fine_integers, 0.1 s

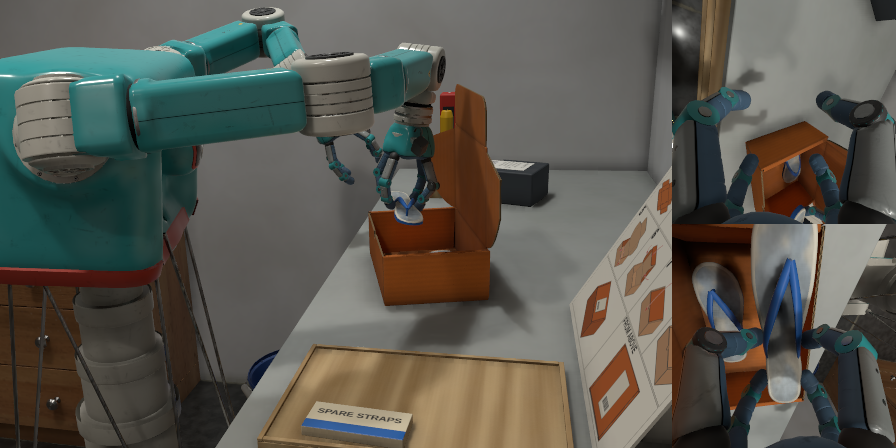R 482 11 134, -14 -1 -99, -72 69 10, 47, tips 0 -32 121, 28 0 121, 0 29 121, -28 0 121. L 434 250 144, 55 1 -84, 57 73 38, 79, tips 0 46 123, 47 0 123, 0 -47 123, -46 0 123. Base. Camera 353 -1105 447, 2 96 -30, 100 -3 -4
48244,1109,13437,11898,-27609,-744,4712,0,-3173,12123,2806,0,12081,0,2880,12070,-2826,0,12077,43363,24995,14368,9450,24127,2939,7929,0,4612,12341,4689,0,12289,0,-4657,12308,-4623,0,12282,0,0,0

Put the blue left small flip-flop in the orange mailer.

48130,4047,13088,11987,-27560,-692,3209,-100,-2758,12016,2207,600,11881,-900,580,11070,-521,500,11074,43364,24996,14371,9453,24123,2931,7949,0,4637,12342,4669,0,12366,0,-4737,12298,-4652,0,12283,0,0,-1
